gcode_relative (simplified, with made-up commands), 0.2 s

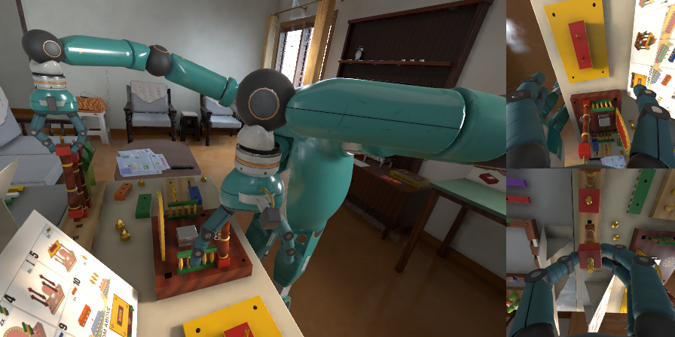R 605 -299 296, 0 0 -100, -97 25 0, 26, tips 0 -22 145, 12 20 146, -12 21 146. L 461 260 273, 1 0 -100, 86 -51 1, 126, tips 0 74 145, 12 -73 147, -12 -73 147. Base. Camera 673 456 539, -67 -63 -38, -72 69 12

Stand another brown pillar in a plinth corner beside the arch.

T1 G91 G1 X2.8 Y43.9 Z12.6 A0.1 B0.0 C10.0 S11.2
